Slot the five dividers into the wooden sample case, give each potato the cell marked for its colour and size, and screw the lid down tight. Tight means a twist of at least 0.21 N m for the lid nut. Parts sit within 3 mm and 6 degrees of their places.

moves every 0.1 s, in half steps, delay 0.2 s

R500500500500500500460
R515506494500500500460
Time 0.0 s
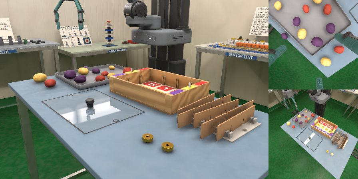C518 R424518550500600500562500422128e474432579

R536516484500500500460
R558528470500500500460
R577536462500500500460
R585540459500500500460
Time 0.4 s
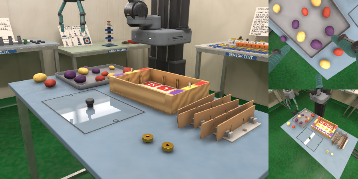C518 R429521548500600500562500422109e476431578

R589540459500500500460
R589540457500500500460
R589542457500500500460
R589542457500500500462
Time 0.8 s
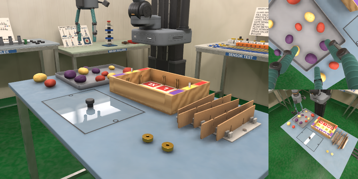C518 R447530539500600500562500422073e486430573

R587540457
R587540457
R587540459
R587540459
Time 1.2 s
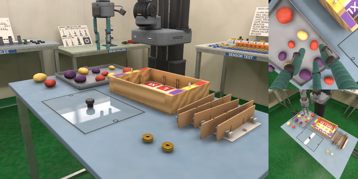C518 R466539529499600501562501422037e496431567

R585540459
R570532465
R551522475
R530512487
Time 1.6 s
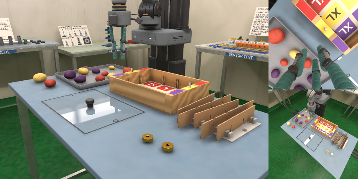C518 R484547520499600501562501422031e504433559

hold
hold
R498500500
hold
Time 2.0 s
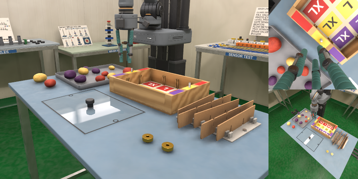C518 R489550517499600501562501422031e508434555

hold
B500505500
B500514500
B500524500
B500532501
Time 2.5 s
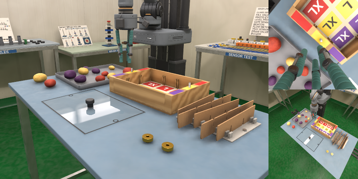C518 R489550517500600500562500422031e508434555

B500540501
B500548501
B500555500
R502502498500500500500 B501560500
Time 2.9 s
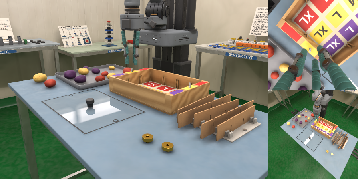C518 R498550507500600500563500422031e516434545

B501564501
B500567501
B500569501
B501570501
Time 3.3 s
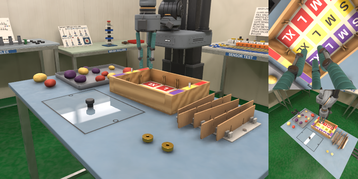C518 R514550487500600500563500422031e532434525

B501570501
B500568501
B500565501
B501561501
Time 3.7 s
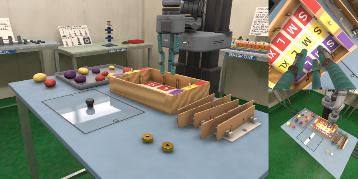C518 R533550463500600500563500422031e551434501

B501556500
B500549500
B500542501
B501535501
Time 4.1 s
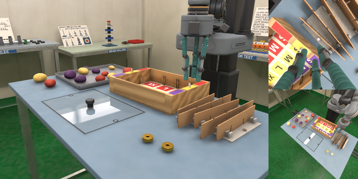C518 R550550442500600500563500422031e568434480

B501526500
B500517500
B500507500
hold
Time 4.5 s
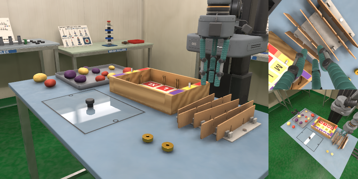C518 R560550429500600500563501423031e578434468

hold
hold
hold
R498516502
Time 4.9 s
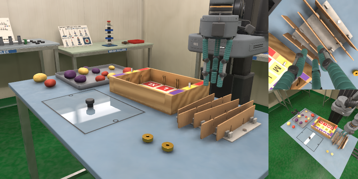C518 R561550429500600500563500422031e579434467

R492534503
R488548503500502500500
R490552503
R494542503
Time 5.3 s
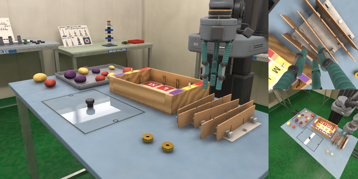C518 R560553429500600500563500423031e577435465

R494532503
R496532502
R498538500
R500538500
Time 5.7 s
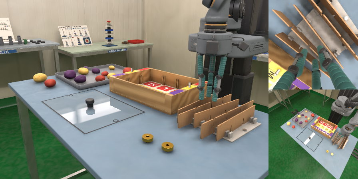C518 R558563429500600500563500422031e574440459

R500534500
R500520500
hold
hold
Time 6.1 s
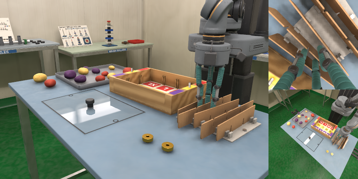C518 R558571430500600500563500422031e571445454

R502500500500500500469
hold
hold
hold
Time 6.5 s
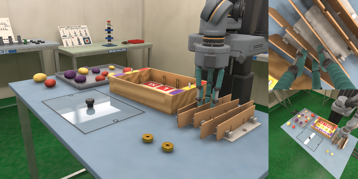C518 R558572430500600500563500422029e571445454

hold
hold
hold
hold
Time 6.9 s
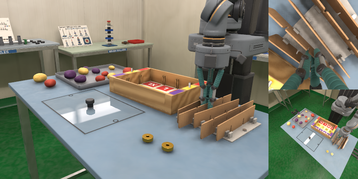C518 R558572430500600500563500422008e571445454

hold
hold
R498474502500502500500
R498446504500504500500
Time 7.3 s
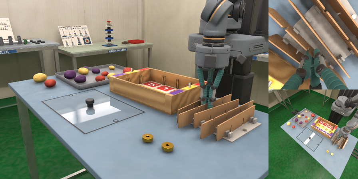C518 R558572430500600500563500422007e571445454

R494422515500510500500
R489414527500518500500
R482424538500526498500
R477444548502534498500
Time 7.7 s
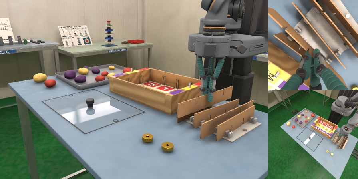C518 R558561431500600500560500420007e574439461

R474460552502536498500
R474472550502536500500
R476480550502538500500
R476486550502536500500
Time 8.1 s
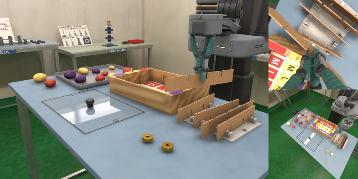C518 R553548440500600499540499408007e576431475

R474490550502536500500
R474492552502536500500
R476494552502536500500
R476498550502536500500
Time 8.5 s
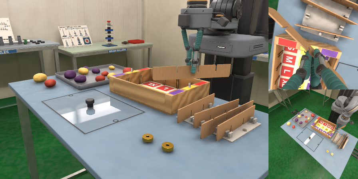C518 R548545451500600499514499401007e576428482

R475500548502536500500
R475502548502536500500
R474504550500536500500
R476506550500536500500e495502510
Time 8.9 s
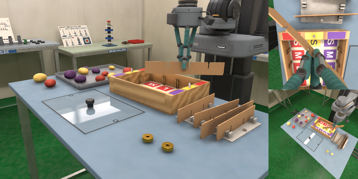C518 R543544462500600500486500401007e575427488

R476506550502536500500e497504506
R476508550502534500500e491504505
R474510550502534500500e487504507
R474512550502536500500e483506508
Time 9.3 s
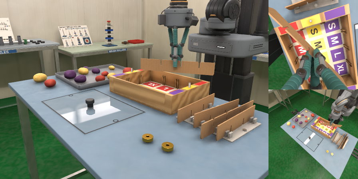C518 R538545472500600499460499408007e573427491

R474516550502536500500e481508510
R477518548502534502500e479510510
R482518538502528502500e481510508
R487516527502520500500e485510504
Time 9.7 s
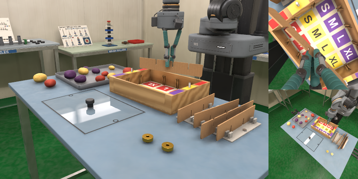C518 R533548483501600499437500422007e569428493

R493510513502510500500
hold
hold
hold
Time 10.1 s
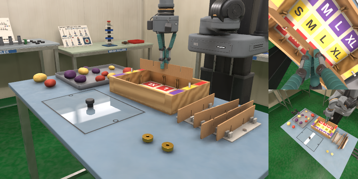C518 R530551489500600499426500433007e565430495

R500516500
R502530498500498500500
R502536498
R500536500e480520496
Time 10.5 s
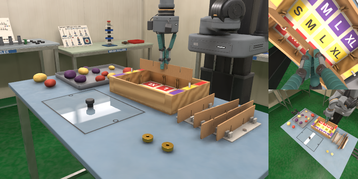C518 R530552489500600500426500433007e565431494

R500536500e480524496
R500534500
R500534500
R500536500
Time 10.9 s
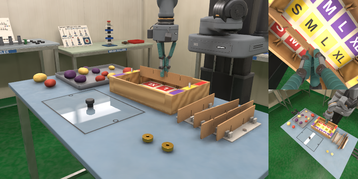C518 R530560489500600500426500432007e559435493

R500534500
R500530500500500500515
R500518500
R500506500
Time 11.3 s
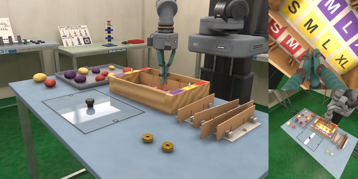C518 R530568489500600500426500432007e553440492

hold
hold
hold
R500474500
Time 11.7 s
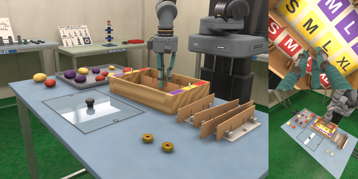C518 R530570489500600500426500432022e551441492

R502448498
R509440489500492500500
R515446473500484500500
R525458454500474500500
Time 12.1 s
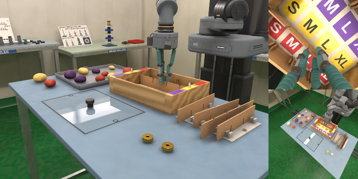C518 R530565489500600500426500432022e556438493

R533468441500466500500
R537478438500464498500
R535484435500464498500
R535488435500462500500
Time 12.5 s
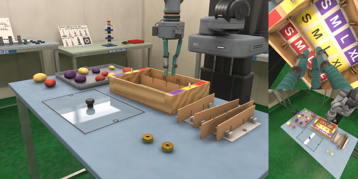C518 R535555480499600500440499420022e567432490

R535490435500462500500
R537492436498464498500
R537496438498464498500
R535498437498462500500
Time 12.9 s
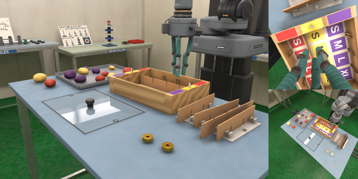C518 R542552467499600501464500407022e575432484

R535498435498462500500
R535498435498464500500
R535500437498464500500
R535502437498464500500
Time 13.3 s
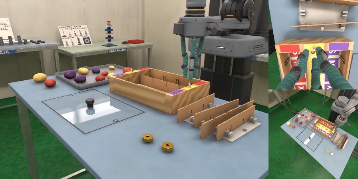C518 R550551453500600500491500400022e579433478

R535502437500464498500
R535502435500464498500
R535506435498462500500
R535508437498462500500
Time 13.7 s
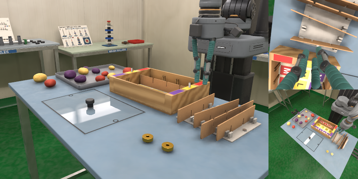C518 R557552439500600501518501402022e582435471

R535508437498464500500
R533512437498464500500
R533516441498466498500
R525520454498474498500
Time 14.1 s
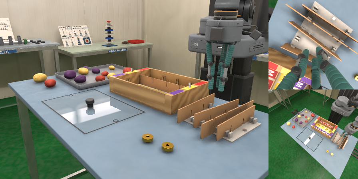C518 R564553425499600501545501410022e585438463

R517520470498482500500
R508514485
hold
R500500500498500500500
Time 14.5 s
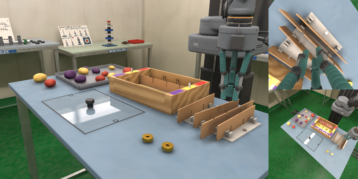C518 R570557415500600501562501421022e586443455

hold
R500502500
R500520500
R498538498
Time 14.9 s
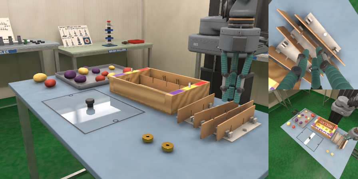C518 R570558415500600500563500422022e587443455

R498546498
R500546498e500528482
R500542500
R502532500
